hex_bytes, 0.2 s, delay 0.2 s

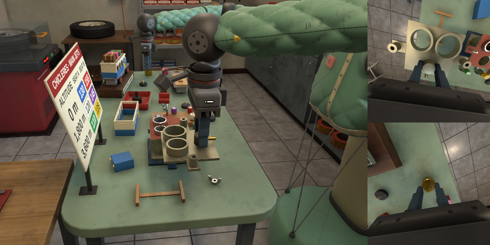R -174 449 1464, 0 100 0, 9 0 100, 30. L 41 324 552, 0 100 0, -13 0 99, 30. Base. Camera 496, 1 46 89, 100 -1 0

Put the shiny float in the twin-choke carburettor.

8077FE804800800800F96800800800800800800D24800800800
